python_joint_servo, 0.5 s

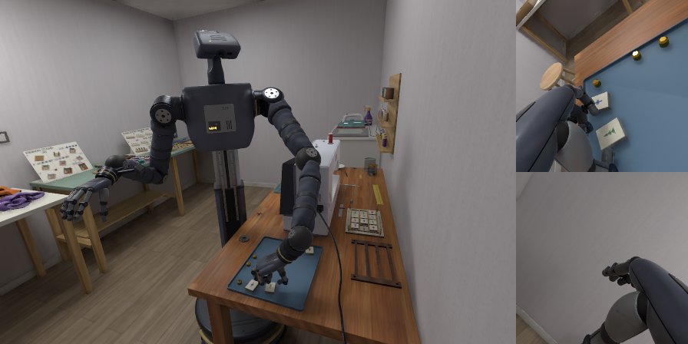R joints -20 18 28 132 23 -50 4, 449 -410 322, 52 -11 -85, 83 -17 53, 96, tips 15 -12 123, 21 106 124, 4 106 125, -13 107 122, -28 104 102. L joints 50 19 -82 42 -70 61 75, 503 115 29, -1 0 -100, 34 94 -1, 32, tips 16 -15 109, 16 -79 109, 6 -44 74, -10 -41 66, -21 -39 59. Torso joints 839. Base. Camera 1184 30 644, -95 10 -30, 13 99 -7
right.servo_j([-0.342, 0.305, 0.488, 2.302, 0.410, -0.869, 0.064])
right.gripper.move(0.096)
right.move_thumb(0.015, -0.012, 0.123)
right.move_index(0.021, 0.106, 0.124)
right.move_middle(0.004, 0.106, 0.125)
right.move_ring(-0.013, 0.107, 0.122)
right.move_little(-0.028, 0.104, 0.102)
left.servo_j([0.865, 0.323, -1.440, 0.729, -1.214, 1.066, 1.303])
left.gripper.move(0.032)
left.move_thumb(0.016, -0.015, 0.109)
left.move_index(0.016, -0.079, 0.109)
left.move_middle(0.006, -0.044, 0.074)
left.move_ring(-0.010, -0.041, 0.066)
left.move_little(-0.021, -0.039, 0.059)
torso.move(0.839)
base.move(0.000, 0.000, 0.000)

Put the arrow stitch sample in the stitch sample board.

left.servo_j([0.845, 0.258, -1.425, 0.595, -1.199, 1.074, 1.217])
left.gripper.move(0.025)
left.move_thumb(0.017, -0.019, 0.107)
left.move_index(0.017, -0.074, 0.108)
left.move_ring(-0.010, -0.041, 0.065)
